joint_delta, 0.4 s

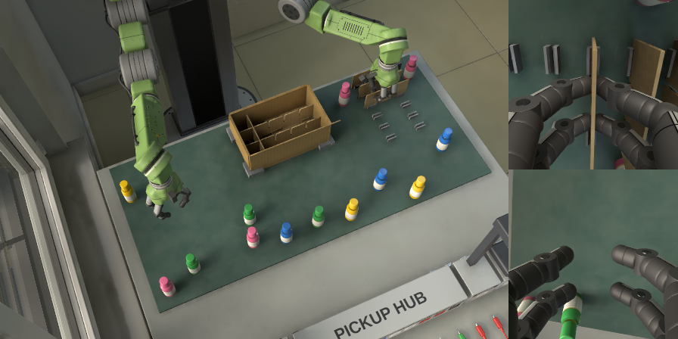R joints 11 16 41 46 134 128 19, 586 -291 155, 0 0 -100, -26 96 0, 31, tips 19 -23 146, 18 23 147, -18 23 146, -18 -24 147. L joints 35 5 28 64 138 121 104, 449 453 70, 0 0 -100, -100 0 0, 0, tips 19 6 146, 18 -7 146, -18 -6 146, -18 6 146. Torso joints 817. Base. Camera 1333 -285 1647, -45 15 -88, 39 92 -4

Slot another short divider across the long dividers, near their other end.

R500500500500500500500501t500500500i500500499m500500500r500500499 L500468595518417633372500t500477486i500533478m500534478r500469479
